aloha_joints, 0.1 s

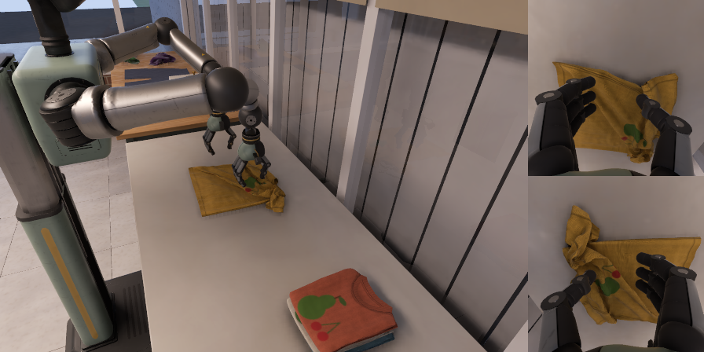R joints 104 27 -116 98 -69 9 -18, 540 -141 109, 1 0 -100, -100 4 -1, 59, tips 0 -39 145, 23 38 146, 0 38 146, -23 37 146. L joints 104 27 -118 103 -67 8 -16, 510 133 99, -1 0 -100, 100 -3 -1, 60, tips 0 40 144, 23 -38 146, 0 -38 146, -23 -38 147. Torso joints 737. Base. Camera 180 -1040 754, 34 76 -55, 91 -41 1
[1.823, 0.463, -2.058, 1.803, -1.164, 0.138, -0.288, 0.47, 0.000, 0.040, 0.144, 0.023, -0.038, 0.146, 0.000, -0.038, 0.146, -0.023, -0.038, 0.147, 1.808, 0.465, -2.021, 1.703, -1.202, 0.155, -0.306, 0.47, 0.000, -0.039, 0.145, 0.023, 0.038, 0.146, 0.000, 0.038, 0.146, -0.023, 0.037, 0.146, 0.737, 0.000, 0.000, 0.000]

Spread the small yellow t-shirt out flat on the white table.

[1.807, 0.485, -2.064, 1.870, -1.152, 0.099, -0.256, 0.48, 0.000, 0.040, 0.145, 0.023, -0.038, 0.146, 0.000, -0.038, 0.146, -0.023, -0.038, 0.147, 1.804, 0.491, -2.016, 1.805, -1.206, 0.122, -0.231, 0.47, 0.000, -0.039, 0.145, 0.023, 0.038, 0.146, 0.000, 0.038, 0.146, -0.023, 0.038, 0.146, 0.738, 0.000, 0.000, 0.000]
